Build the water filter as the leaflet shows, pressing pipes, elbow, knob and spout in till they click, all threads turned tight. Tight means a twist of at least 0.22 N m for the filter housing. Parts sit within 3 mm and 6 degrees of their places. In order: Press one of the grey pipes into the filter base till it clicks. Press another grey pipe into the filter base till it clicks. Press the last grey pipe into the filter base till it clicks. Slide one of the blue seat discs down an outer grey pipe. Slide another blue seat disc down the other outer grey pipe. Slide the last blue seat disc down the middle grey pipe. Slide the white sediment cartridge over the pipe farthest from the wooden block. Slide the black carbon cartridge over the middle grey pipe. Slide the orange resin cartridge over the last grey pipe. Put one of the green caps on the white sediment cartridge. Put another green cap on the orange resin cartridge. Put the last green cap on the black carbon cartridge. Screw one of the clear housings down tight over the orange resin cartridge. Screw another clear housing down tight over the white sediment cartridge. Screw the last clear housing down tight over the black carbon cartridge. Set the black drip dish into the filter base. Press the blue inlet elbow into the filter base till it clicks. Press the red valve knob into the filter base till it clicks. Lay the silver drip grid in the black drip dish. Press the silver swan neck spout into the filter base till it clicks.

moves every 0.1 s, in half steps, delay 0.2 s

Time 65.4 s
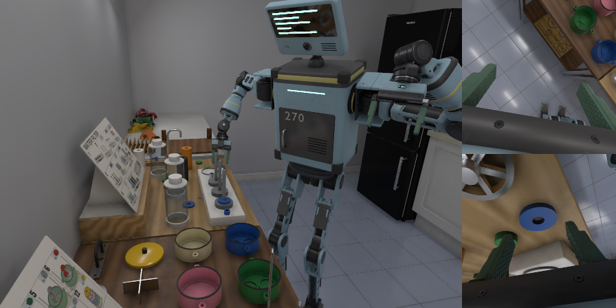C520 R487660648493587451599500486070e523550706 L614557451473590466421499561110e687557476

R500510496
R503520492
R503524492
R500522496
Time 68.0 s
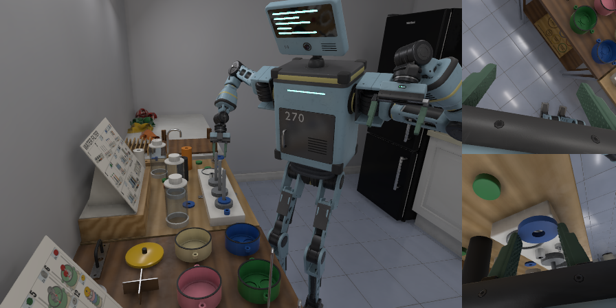C520 R487642629500587450600500499049e509534699 L614557451473590466421500561110e686557476

R498442412500482500500
R496442413500484500500
R496442413497484499500
R496442413497482499500
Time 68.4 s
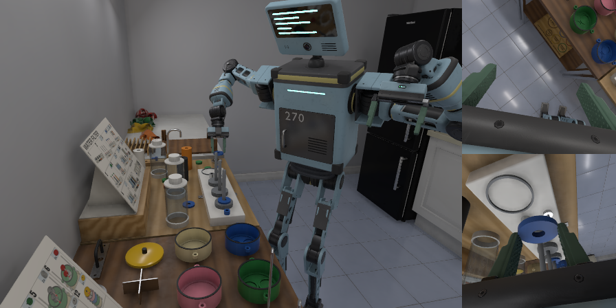C520 R486630612505587451599500511049e503534696 L614557451473590466421500561110e687557476

R498440412498482501500
R498440412500482500500
R498442412500482500500
R496452413500482500500
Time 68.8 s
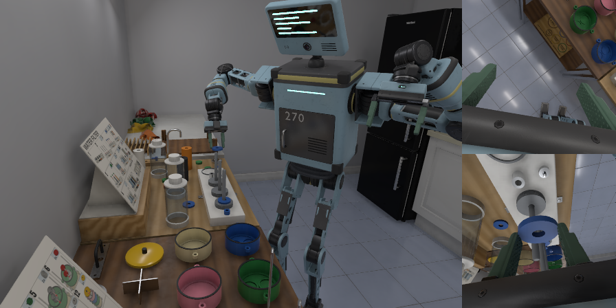C520 R486616591513587452597500526049e491541688 L614557451473590466421500561110e687557476

R497470419499484498500
R498502445497490499500
R499528476498496501500
R501526493
